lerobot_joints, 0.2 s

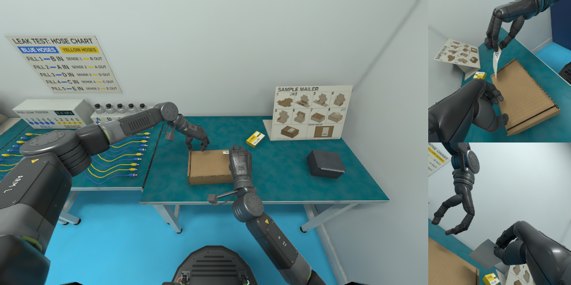R joints -3 12 -35 117 -63 -39 61, 460 -73 187, 82 1 -57, 57 7 82, 0, tips 15 44 124, 20 54 125, 5 53 124, -13 49 120, -28 52 109. L joints 75 28 -87 71 105 -57 -52, 529 76 138, 0 4 -100, -10 99 4, 29, tips 15 -25 124, 21 -69 125, 4 -69 125, -13 -70 122, -28 -72 109. Torso joints 337. Base. Head 0 47. Camera 78 0 677, 67 0 -74, 0 -100 0
{"right_j1.pos": -3.0, "right_j2.pos": 12.0, "right_j3.pos": -35.4, "right_j4.pos": 117.4, "right_j5.pos": -62.9, "right_j6.pos": -38.7, "right_j7.pos": 61.3, "right_grip.pos": 0, "right_thumb_x.pos": 15.3, "right_thumb_y.pos": 43.7, "right_thumb_z.pos": 123.7, "right_index_x.pos": 20.3, "right_index_y.pos": 54.2, "right_index_z.pos": 124.8, "right_middle_x.pos": 5.0, "right_middle_y.pos": 53.3, "right_middle_z.pos": 124.4, "right_ring_x.pos": -12.6, "right_ring_y.pos": 49.2, "right_ring_z.pos": 120.4, "right_little_x.pos": -28.0, "right_little_y.pos": 51.7, "right_little_z.pos": 109.2, "left_j1.pos": 75.0, "left_j2.pos": 28.5, "left_j3.pos": -86.9, "left_j4.pos": 70.6, "left_j5.pos": 105.3, "left_j6.pos": -56.8, "left_j7.pos": -51.6, "left_grip.pos": 30, "left_thumb_x.pos": 14.7, "left_thumb_y.pos": -24.6, "left_thumb_z.pos": 124.1, "left_index_x.pos": 20.7, "left_index_y.pos": -68.7, "left_index_z.pos": 125.3, "left_middle_x.pos": 3.7, "left_middle_y.pos": -69.1, "left_middle_z.pos": 124.9, "left_ring_x.pos": -12.6, "left_ring_y.pos": -70.4, "left_ring_z.pos": 122.0, "left_little_x.pos": -27.5, "left_little_y.pos": -72.3, "left_little_z.pos": 109.2, "t1.pos": 336.8, "forward.pos": 0.0, "left.pos": 0.0, "turn_left.pos": 0.0, "pan.pos": 0.0, "tilt.pos": 47.0}

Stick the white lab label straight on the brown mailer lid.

{"right_j1.pos": 6.0, "right_j2.pos": 10.6, "right_j3.pos": -44.1, "right_j4.pos": 110.3, "right_j5.pos": -64.7, "right_j6.pos": -45.3, "right_j7.pos": 65.4, "right_grip.pos": 0, "right_thumb_x.pos": 15.4, "right_thumb_y.pos": 59.9, "right_thumb_z.pos": 116.7, "right_index_x.pos": 19.8, "right_index_y.pos": 42.5, "right_index_z.pos": 119.9, "right_middle_x.pos": 5.0, "right_middle_y.pos": 46.6, "right_middle_z.pos": 120.7, "right_ring_x.pos": -12.6, "right_ring_y.pos": 49.2, "right_ring_z.pos": 120.4, "right_little_x.pos": -28.0, "right_little_y.pos": 51.6, "right_little_z.pos": 109.2, "left_j1.pos": 75.1, "left_j2.pos": 28.6, "left_j3.pos": -86.9, "left_j4.pos": 70.8, "left_j5.pos": 105.3, "left_j6.pos": -56.8, "left_j7.pos": -51.5, "left_grip.pos": 31, "left_thumb_x.pos": 14.6, "left_thumb_y.pos": -24.4, "left_thumb_z.pos": 124.1, "left_index_x.pos": 20.6, "left_index_y.pos": -68.9, "left_index_z.pos": 125.3, "left_middle_x.pos": 3.7, "left_middle_y.pos": -69.3, "left_middle_z.pos": 125.0, "left_ring_x.pos": -12.6, "left_ring_y.pos": -70.3, "left_ring_z.pos": 122.0, "left_little_x.pos": -27.4, "left_little_y.pos": -72.7, "left_little_z.pos": 109.6, "t1.pos": 336.5, "forward.pos": 0.1, "left.pos": -0.1, "turn_left.pos": 0.0, "pan.pos": 0.0, "tilt.pos": 47.0}
